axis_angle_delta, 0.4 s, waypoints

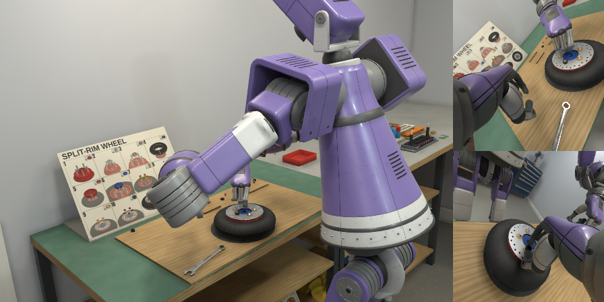R 377 -19 68, -8 12 -99, -68 72 14, 7, tips 18 32 106, 18 63 108, 6 44 74, -10 41 66. L 357 196 122, 0 0 -100, -86 51 0, 9, tips 17 -30 106, 18 -64 108, 6 -43 74, -10 -40 66. Base. Camera -591 967 709, 69 -65 -31, -70 -71 -5

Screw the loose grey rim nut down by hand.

right position: -0.2 0.0 0.1; rotation: 0.07 -0.11 0.99 34.5; gripper: 0.7; thumb: 0.0 0.0 0.0; index: 0.0 0.0 0.0; middle: 0.0 0.0 0.0; ring: 0.0 0.0 0.0
left position: 0.0 0.0 0.0; rotation: -0.98 -0.04 -0.17 0.1; gripper: 0.9; thumb: 0.0 0.0 0.0; index: 0.1 0.0 0.0; middle: 0.0 0.0 0.0; ring: 0.0 0.0 0.0
base: 0.0 0.0 0.0
